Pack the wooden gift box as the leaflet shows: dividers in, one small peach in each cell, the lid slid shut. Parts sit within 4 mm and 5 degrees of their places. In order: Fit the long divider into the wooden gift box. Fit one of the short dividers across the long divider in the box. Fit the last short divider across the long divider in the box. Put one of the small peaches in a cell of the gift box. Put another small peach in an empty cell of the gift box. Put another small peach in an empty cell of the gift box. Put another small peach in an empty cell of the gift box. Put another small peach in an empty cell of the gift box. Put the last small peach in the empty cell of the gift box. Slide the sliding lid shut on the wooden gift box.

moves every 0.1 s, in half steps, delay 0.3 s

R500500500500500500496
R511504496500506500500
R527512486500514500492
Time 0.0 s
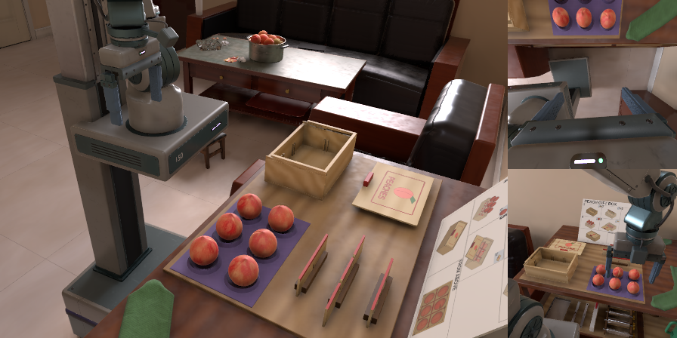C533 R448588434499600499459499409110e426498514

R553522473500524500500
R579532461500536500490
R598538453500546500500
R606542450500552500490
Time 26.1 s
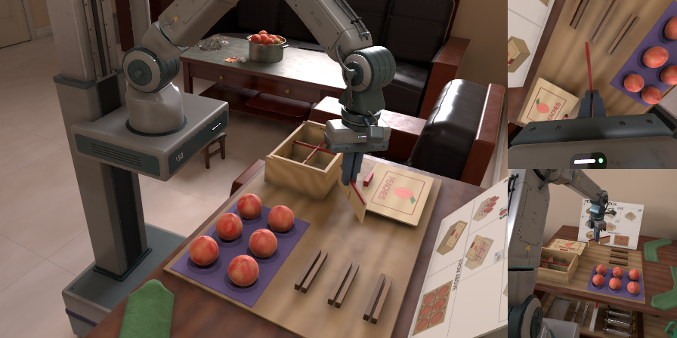C533 R552619428501600499402501479003e500524487

R463500612500448503500
R463500612502448501500
R464502610500448500500
R464502607500450500500
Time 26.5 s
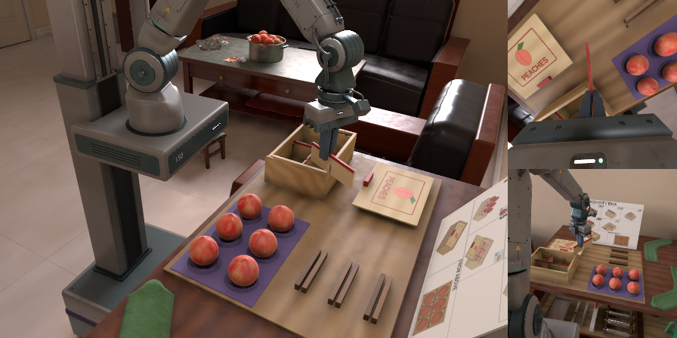C533 R544619452501600499417500444003e489512498

R472502588502460501500
R479500563502472501500
R488500534502484501500
R494500513500494500500
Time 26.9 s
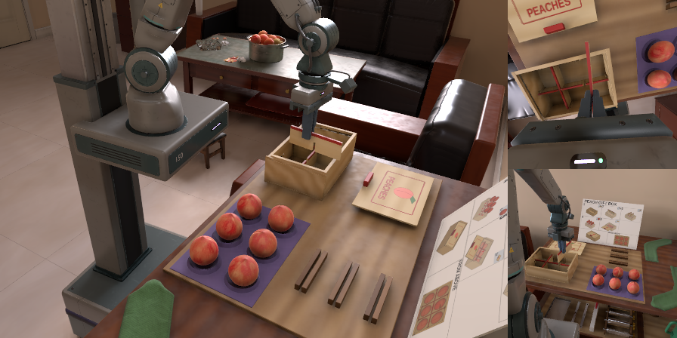C533 R537620475501600499444500417003e477505506

hold
R501500498
hold
R500508500
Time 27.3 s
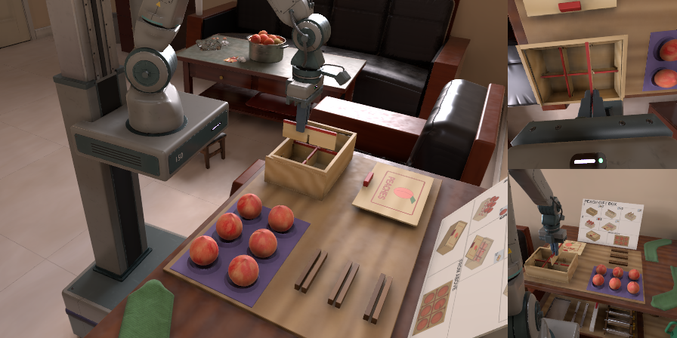C533 R535620482500600499452500412003e472504508

R498518499
R500524497
R501522498
R504518498
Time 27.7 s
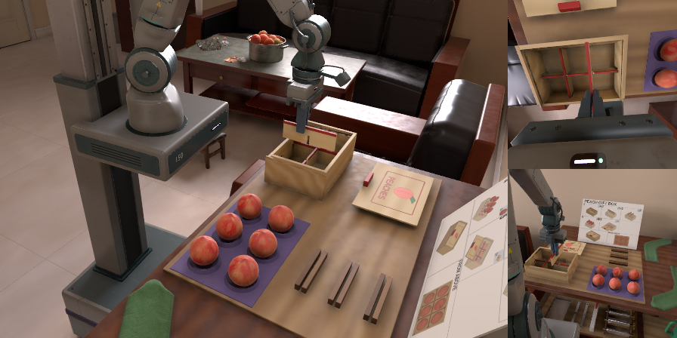C533 R535621482500600499452500412003e473504508

R505512497
R505512497
R501514498
R500520500
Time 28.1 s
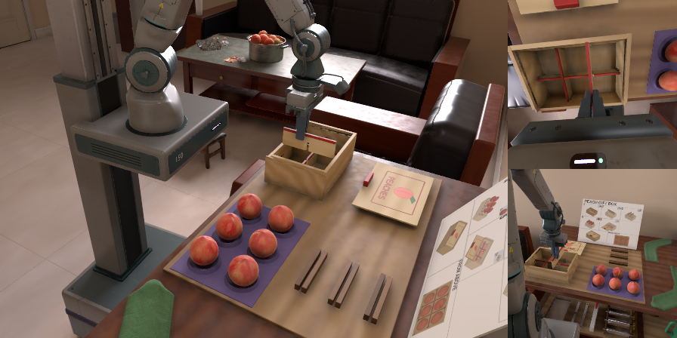C533 R535625481500600499452500412003e476505507

R499526502
R499528502
R498526499
R498526499
